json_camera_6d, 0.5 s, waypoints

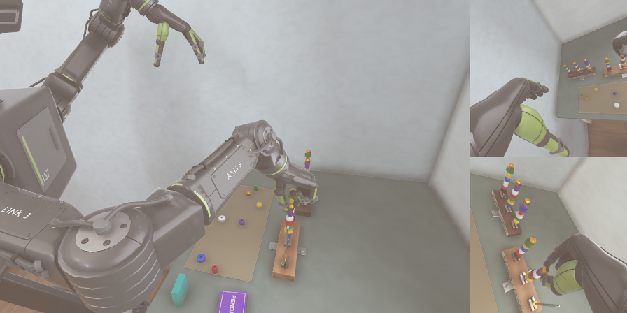R 130 114 633, 3 89 46, 92 -21 34, 3, tips 13 35 124, 17 61 126, 6 44 77, -10 41 68, -21 40 61. L -149 -256 722, 3 88 47, -97 14 -20, 96, tips 15 12 123, 21 -106 124, 4 -106 125, -13 -107 122, -28 -104 102. Base. Camera 544, -4 -88 -47
{"right": {"position": [0.130, 0.114, 0.633], "rotation": [-0.400, -0.413, 0.818, 0.916, -0.213, 0.339], "gripper": 0.003, "thumb": [0.013, 0.035, 0.124], "index": [0.017, 0.061, 0.126], "middle": [0.006, 0.044, 0.077], "ring": [-0.010, 0.041, 0.068], "little": [-0.021, 0.040, 0.061]}, "left": {"position": [-0.149, -0.256, 0.722], "rotation": [0.239, 0.446, -0.863, -0.970, 0.140, -0.196], "gripper": 0.096, "thumb": [0.015, 0.012, 0.123], "index": [0.021, -0.106, 0.124], "middle": [0.004, -0.106, 0.125], "ring": [-0.013, -0.107, 0.122], "little": [-0.028, -0.104, 0.102]}, "base": [0.000, 0.000, 0.000]}

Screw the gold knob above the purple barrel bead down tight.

{"right": {"position": [0.130, 0.114, 0.633], "rotation": [-0.399, -0.413, 0.819, 0.916, -0.213, 0.339], "gripper": 0.011, "thumb": [0.010, 0.030, 0.124], "index": [0.020, 0.065, 0.126], "middle": [0.006, 0.044, 0.077], "ring": [-0.010, 0.041, 0.067], "little": [-0.021, 0.040, 0.061]}, "left": {"position": [-0.149, -0.256, 0.722], "rotation": [0.239, 0.445, -0.863, -0.970, 0.140, -0.196], "gripper": 0.096, "thumb": [0.015, 0.012, 0.123], "index": [0.021, -0.106, 0.124], "middle": [0.004, -0.106, 0.125], "ring": [-0.013, -0.107, 0.122], "little": [-0.028, -0.104, 0.102]}, "base": [0.000, 0.000, 0.000]}
